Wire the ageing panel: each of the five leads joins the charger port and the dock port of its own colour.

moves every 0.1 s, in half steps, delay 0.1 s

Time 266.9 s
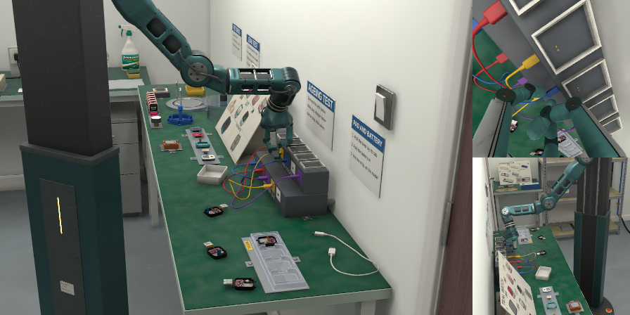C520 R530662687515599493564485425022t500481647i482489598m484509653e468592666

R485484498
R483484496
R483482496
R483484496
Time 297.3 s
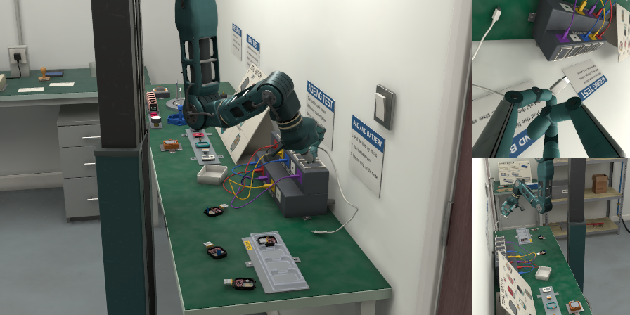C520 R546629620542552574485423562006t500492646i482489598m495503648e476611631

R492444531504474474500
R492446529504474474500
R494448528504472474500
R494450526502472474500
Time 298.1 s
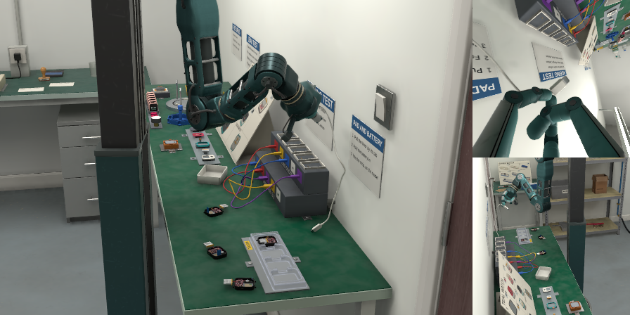C520 R543607632525536590435438543006t500492646i482489598m495503648e478611628

R499484508499484486500
hold
hold
hold
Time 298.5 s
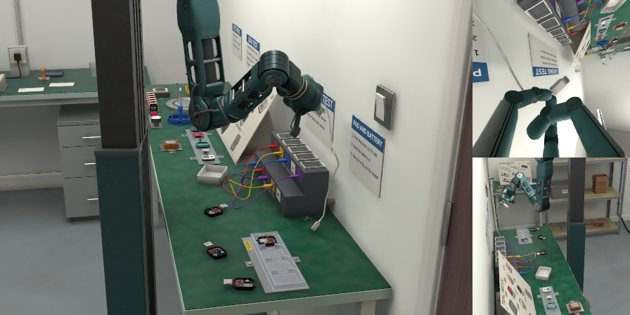C520 R542604633519535592426444537006t500492646i482489598m495503648e480611627

hold
hold
hold
hold
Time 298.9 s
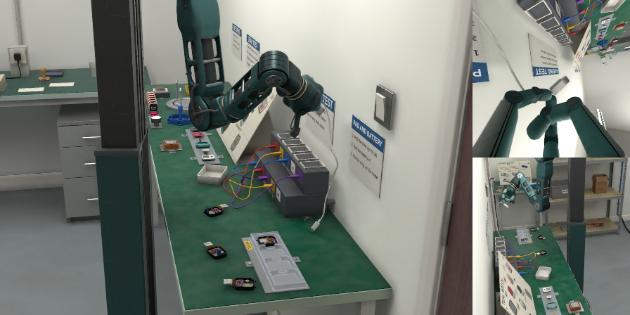C520 R542604633519535592426444537006t500492646i482489598m495503648e480611627

hold
hold
hold
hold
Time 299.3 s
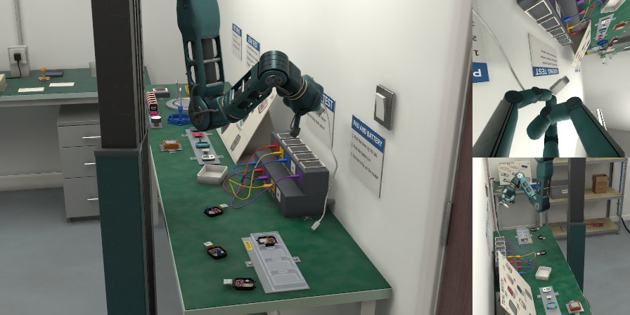C520 R542604633519535592426444537006t500492646i482489598m495503648e480611627

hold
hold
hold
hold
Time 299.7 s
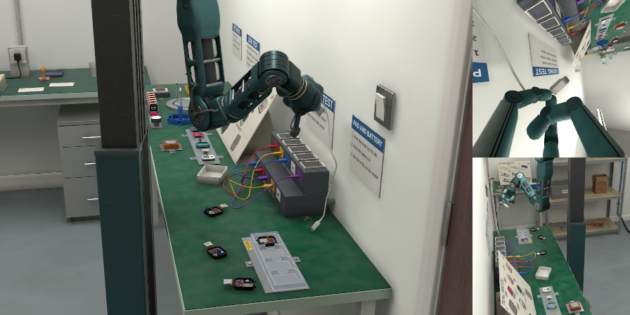C520 R542604633519535592426444537006t500492646i482489598m495503648e480611627

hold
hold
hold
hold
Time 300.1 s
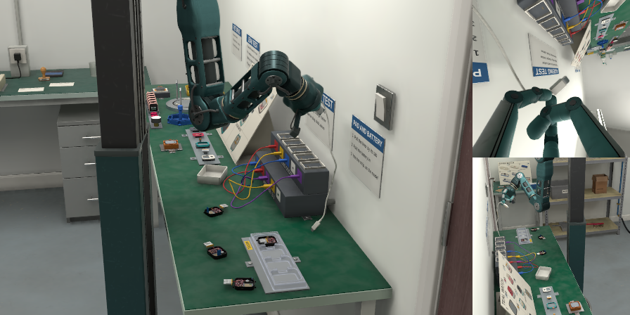C520 R542604633519535592426444537006t500492646i482489598m495503648e480611627

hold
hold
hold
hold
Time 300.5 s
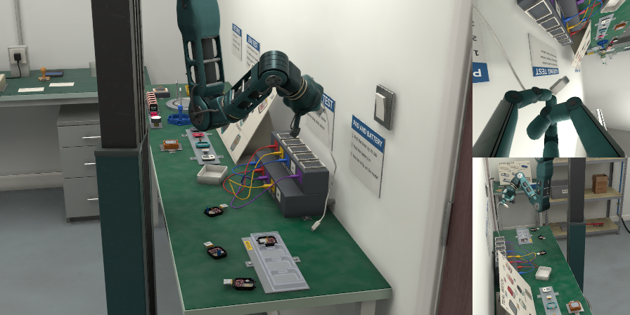C520 R542604633519535592426444537006t500492646i482489598m495503648e480611627

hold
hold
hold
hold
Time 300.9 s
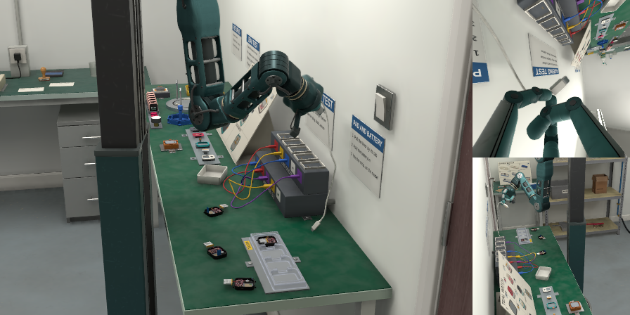C520 R542604633519535592426444537006t500492646i482489598m495503648e480611627

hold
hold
B499500500
B492500500
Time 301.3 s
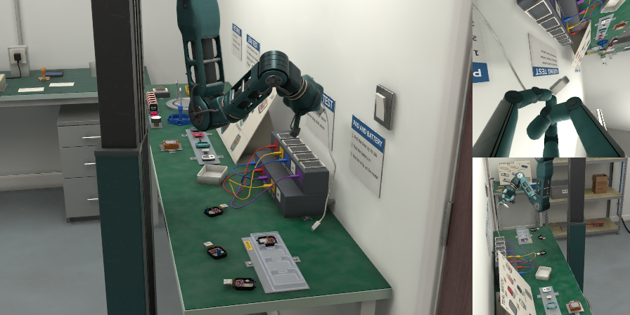C520 R542604633519535592426444537006t500492646i482489598m495503648e480611627

B479500500
B465500500
B454500500
B446500500
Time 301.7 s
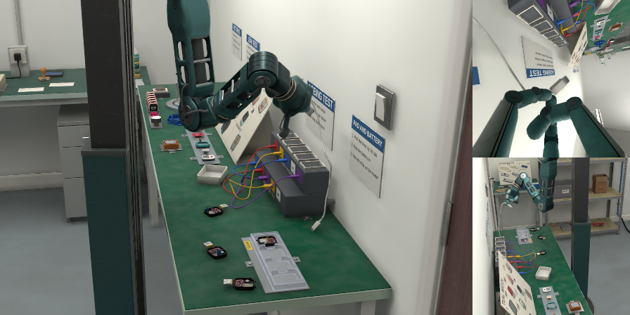C520 R533604633519535592426443537006t500492646i482489598m495503648e472611626

R492498501500500498500 B440500501
B439500501
B440500501
B444500500
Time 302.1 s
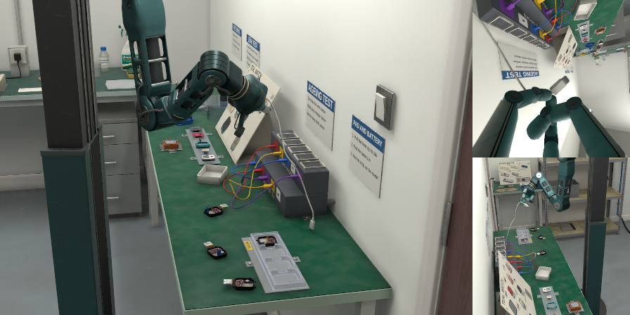C520 R506604633519534592425444537006t500492646i482489598m495503648e447611626

R502500500 B452500500
B463500500
B476500500
B489500500
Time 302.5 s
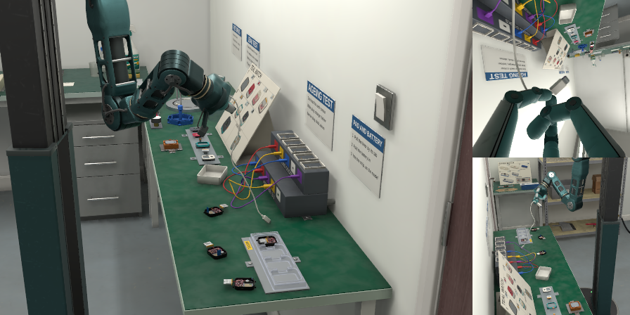C520 R486603633519534592425445537006t500492646i482489598m495503648e426611626

hold
hold
hold
hold
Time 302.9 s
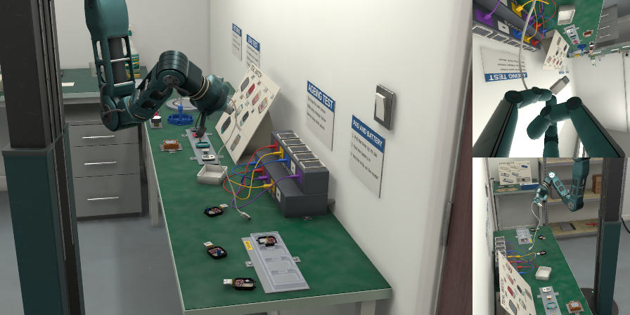C520 R486604633519535592426444537006t500492646i482489598m495503648e423611626

hold
hold
hold
hold
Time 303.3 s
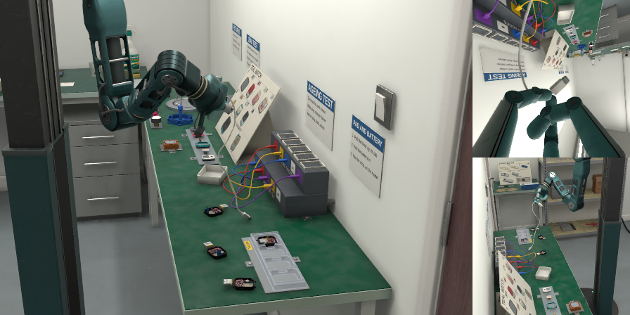C520 R485604633519534592425444536006t500492646i482489598m495503648e423611626

hold
hold
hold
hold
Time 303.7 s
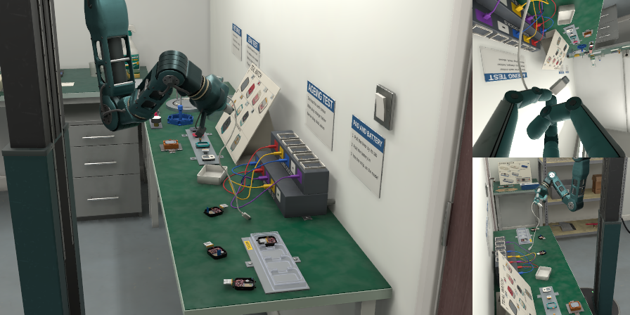C520 R486604633519535592425444536006t500492646i482489598m495503648e423611626

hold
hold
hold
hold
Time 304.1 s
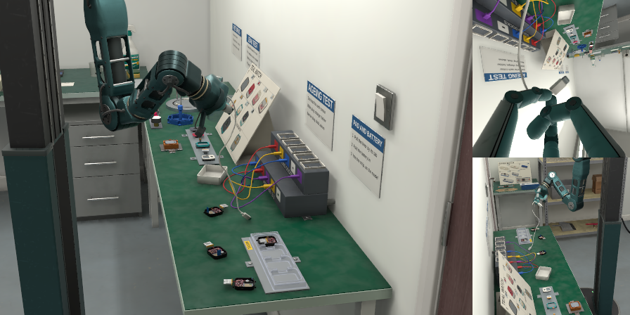C520 R486604633519535592425444536006t500492646i482489598m495503648e423611626

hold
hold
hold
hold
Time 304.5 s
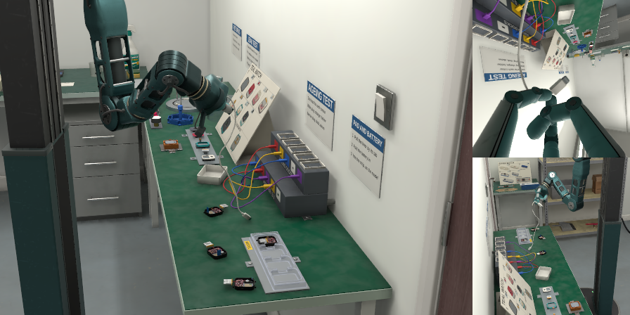C520 R485604633519535592425444536006t500492646i482489598m495503648e423611626

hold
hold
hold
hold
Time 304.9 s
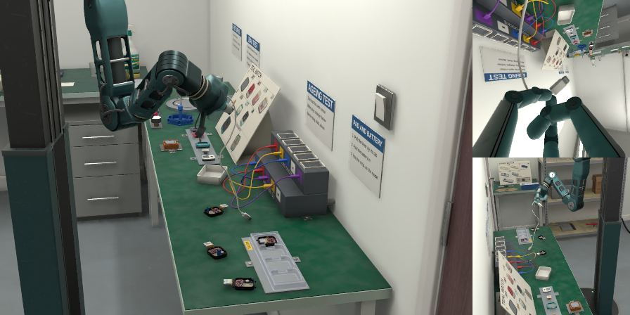C520 R486604633519535592425444536006t500492646i482489598m495503648e423611626

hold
R502506502502506506500
R504514502505514512500
R506520504509520517500
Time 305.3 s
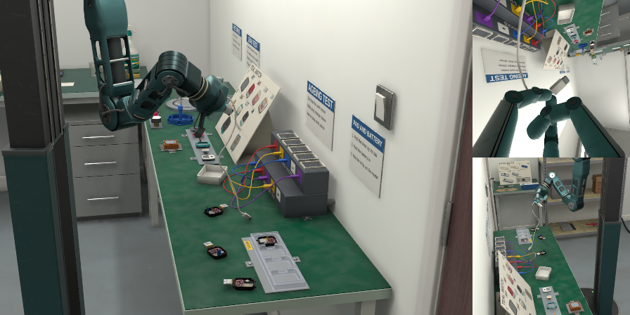C520 R486605633521534592428442538006t500492646i482489598m495503648e423611626

R506522504509524521500
R506524504510524523500
R506524504509526521500
R506526506509526521500
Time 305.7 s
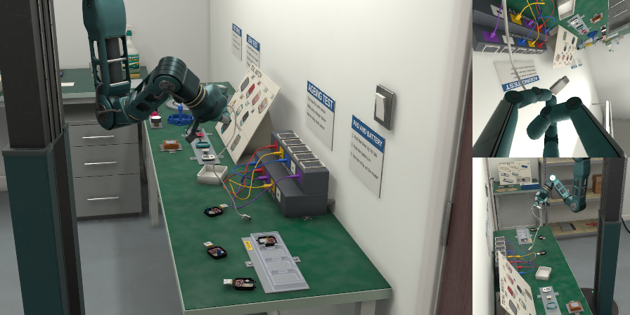C520 R488610633532531590446429544006t500492646i482489598m495503648e420611630

R506526506510526523500
R506526506510526523500
R508524505510526523500
R508524505510528523500
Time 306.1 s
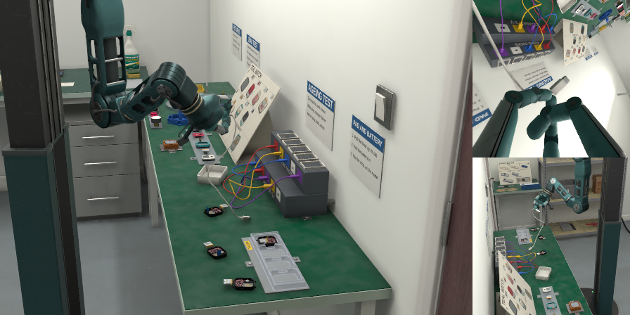C520 R489615634544531584468418547006t500492646i482489598m495503648e415611634

R506526506509528521500
R507526508511526521500
R509524507511526521500
R509524507510528523500
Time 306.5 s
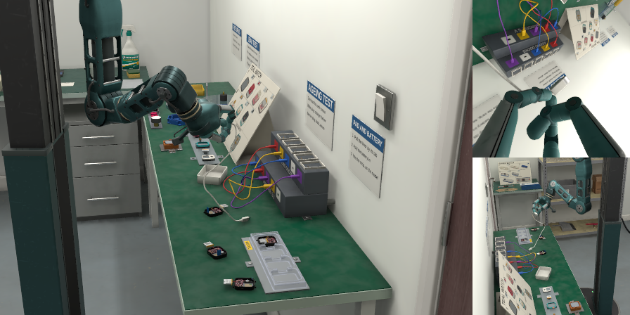C520 R491621636555533577492411544006t500492646i482489598m495503648e412611637

R509524509510528523500
R509526509509526521500
R511526509509526521500
R511524509509528521500
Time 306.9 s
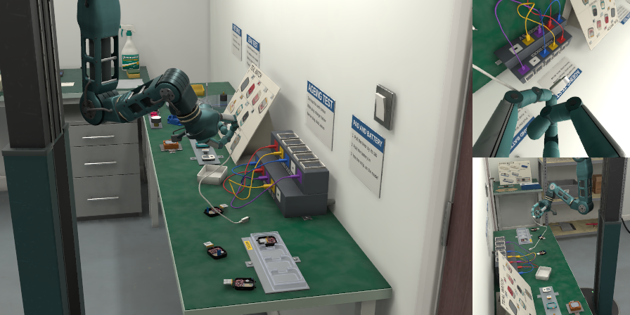C520 R494627637564537567515408537006t500492646i482489598m495503648e408611639

R509524511509528521500
R509526511509528521500
R509526511509528521500
R511524511509528521500
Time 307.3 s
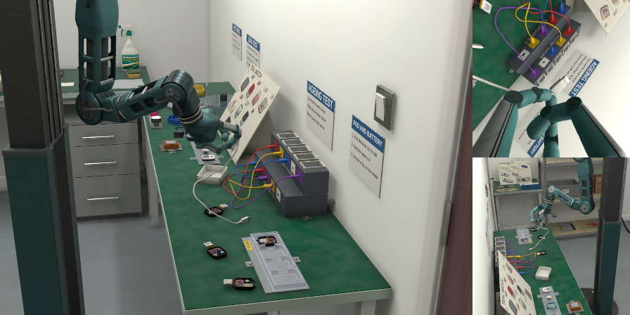C520 R496632639570544556537410524006t500492646i482489598m495503648e406611639

R511524511509528521500
R509524511507526520500
R507524510507524518500
R507520508507520516500
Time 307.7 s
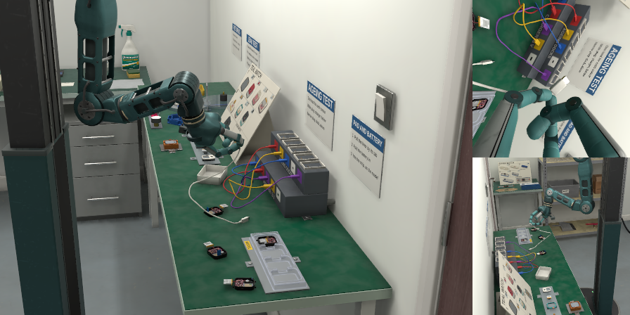C520 R498638641573552545553416510006t500492646i482489598m495503648e405611637

R506514506505516512500
R502506504502508506500
R500502502
hold
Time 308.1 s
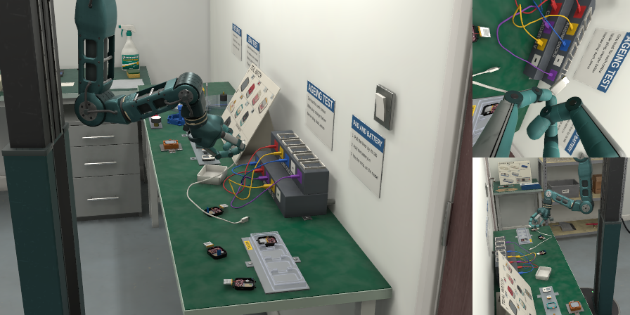C520 R499640642573556539560420502006t500492646i482489598m495503648e405611636

hold
hold
hold
hold
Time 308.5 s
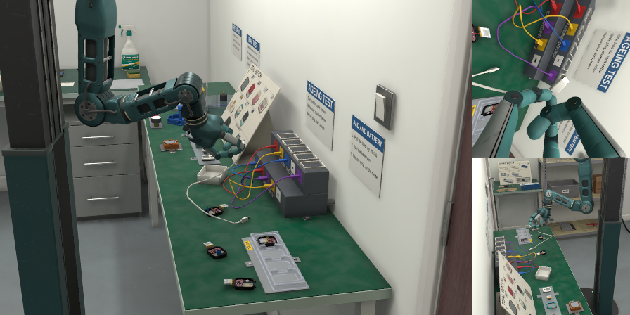C520 R499641642573555539560420502006t500492646i482489598m495503648e405611636

R502508504502508506500
R505514508505516512500
R507520510505520516500
R507524512507524518500
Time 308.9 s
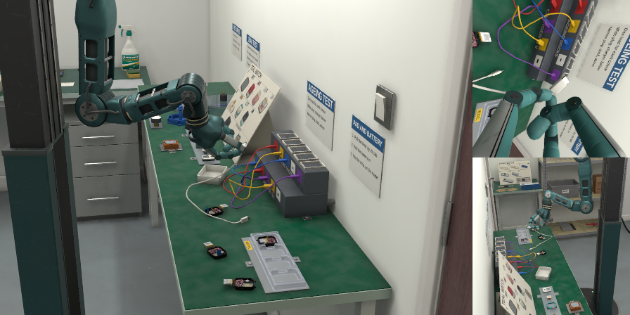C520 R500643643573559535564423495006t500492646i482489598m495503648e406611636

R507528514507528520500
R507530514507528520500
R509532513507528520500
R509532513507528520500
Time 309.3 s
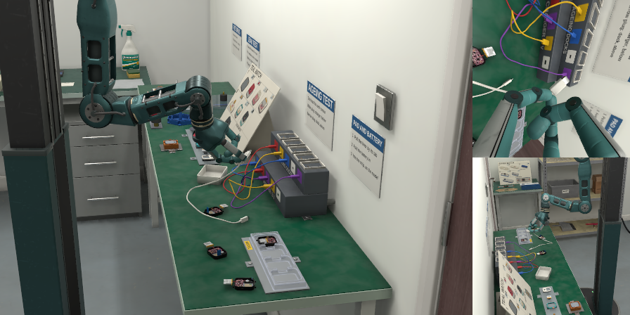C520 R501649646570568524572434478006t500492646i482489598m495503648e408611634

R509532511507528520500
R509534511507530520500
R509534513507530520500
R509534515507528520500
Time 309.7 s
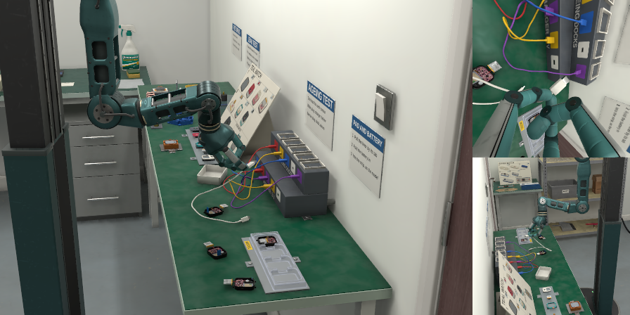C520 R503657648563576512573446458006t500492646i482489598m495503648e413611633

R509536513507528520500
R509536513507528522500
R511536513505530522500
R511536513505528520500
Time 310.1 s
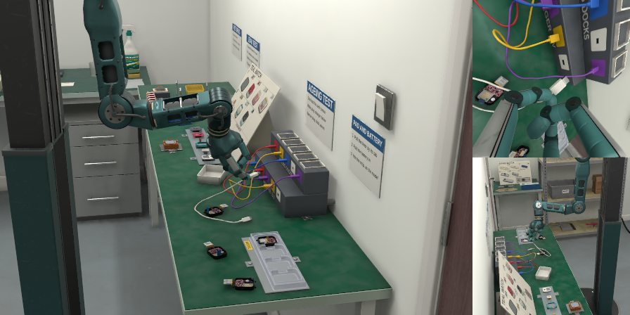C520 R505665651552585504570460440006t500492646i482489598m495503648e420611634

R511536513505526518500
R511534511505524516500
R513532511505522514500
R513530511505520514500
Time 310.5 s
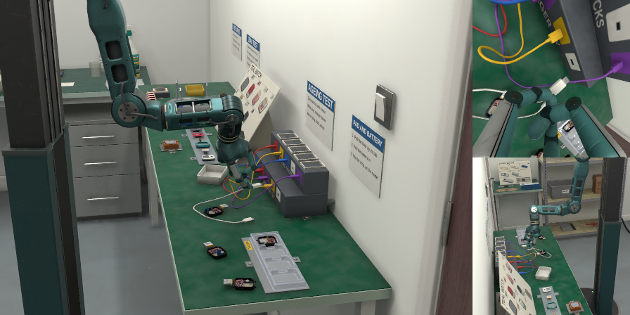C520 R507673653541591498561471426006t500492646i482489598m495503648e427611635

R515528509503516512500
R515526507503514510500
R515522507502510506500
R515516507500508504500
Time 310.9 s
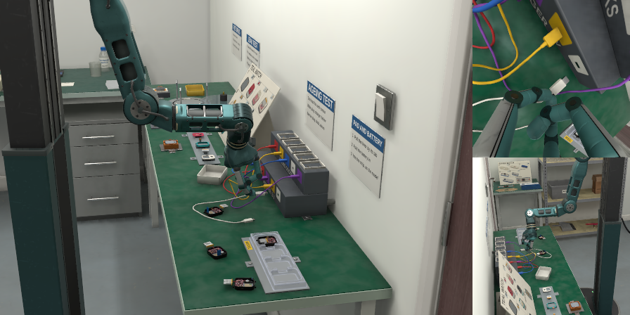C520 R510679655533594495554477419006t500492646i482489598m495503648e435609636

R516508505500504502500
R516502503
R510500501
hold
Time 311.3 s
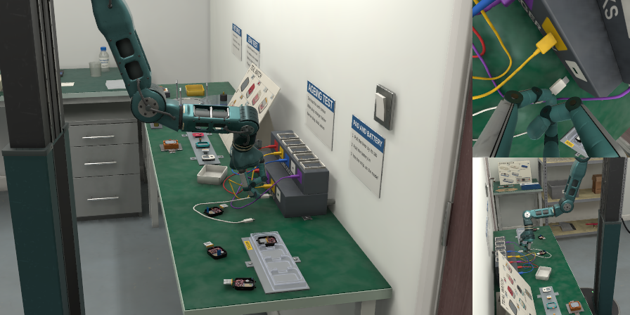C520 R513681656532595495552478417006t500492646i482489598m495503648e440608636

hold
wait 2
R512500501504500500500
R522500505506498498500
R520498505
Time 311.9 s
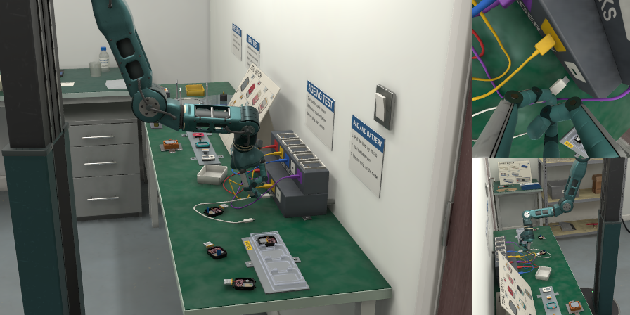C520 R514681657532595496552479417006t500492646i482489598m495503648e441608637

R510498503
R506500502
R506500502
R506500502
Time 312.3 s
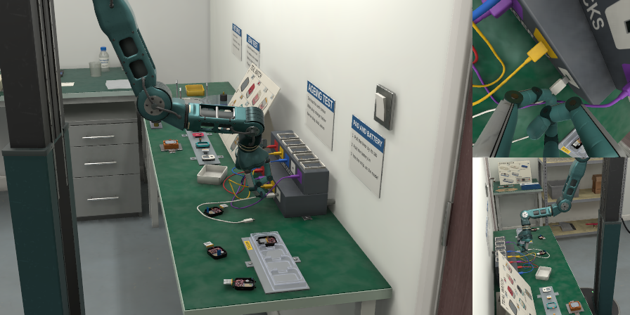C520 R517681657532595497552480417006t500492646i482489598m495503648e444607637

R506500502
R508500501
R510498501
R508498501
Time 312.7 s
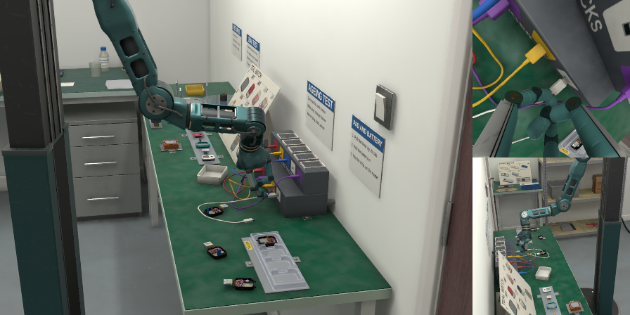C520 R518681657532595497552480417006t500492646i482489598m495503648e445606637

hold
hold
R510498501
R514498503
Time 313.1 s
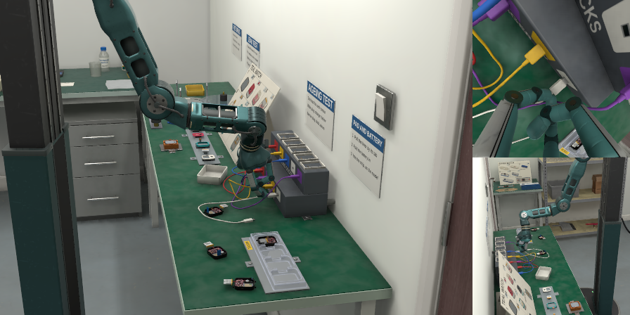C520 R518681658532595497553480417006t500492646i482489598m495503648e446606637

R516496503
R518496503
R520496503
R524496504
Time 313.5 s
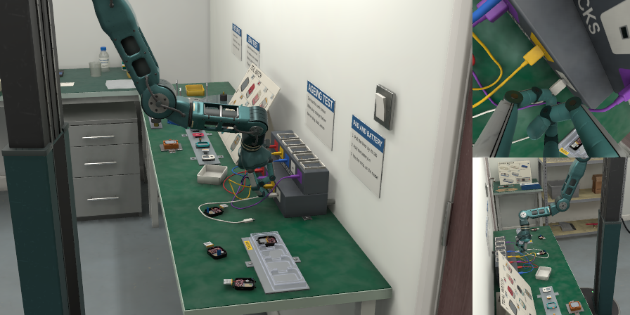C520 R519681658531595497553480417007t500492647i482489598m495503648e447606637

R526494504
R526494504
R524496504t500505499
R526494504t500509497
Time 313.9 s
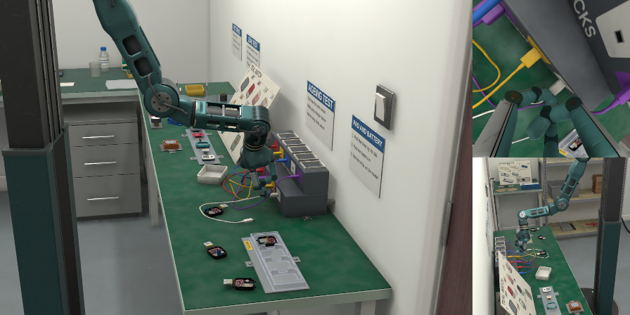C520 R520681658531595497553481417007t500491647i482489598m495503648e449605637

Rt500513494
R528496504t500516490
Rt500516490m512493492
hold
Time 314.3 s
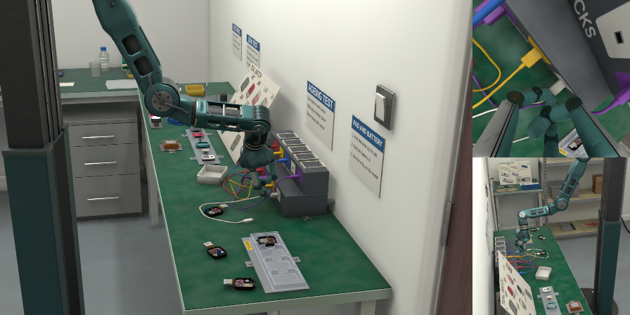C520 R520680658530595497553481417007t500492648i482489598m495503648e450604638

R526496502
R522496503
R516498503
R512498501
R506500502
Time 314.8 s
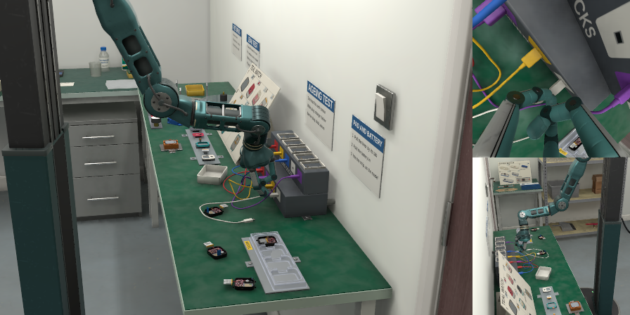C520 R520680658531595497553480417006t500492648i482489598m495503649e449605637

R504500500
R500500500
hold
hold
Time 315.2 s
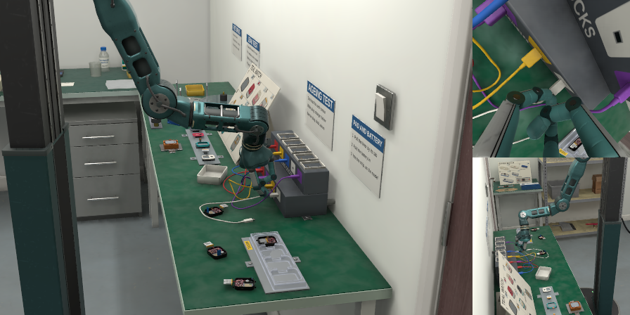C520 R520680658532595497553480417006t500493648i482489598m495503649e447606637

Rt500490500m495503500
Rt500487501m491505501
Rt500487501m491505501
Rt500487500m488507503
Rt500497498m494503503
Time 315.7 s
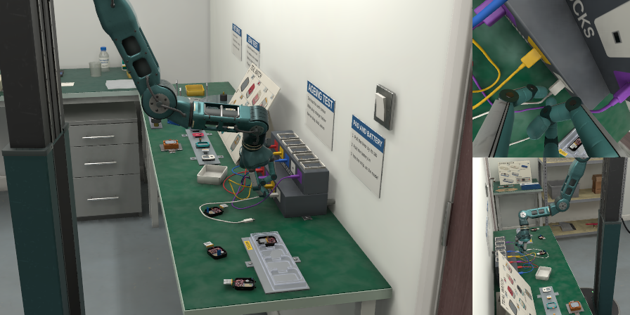C520 R520680658533594497552480417018t500482649i482489598m489507649e447606637

Rt500502498m498501502
Rt500505499m501499502
hold
hold
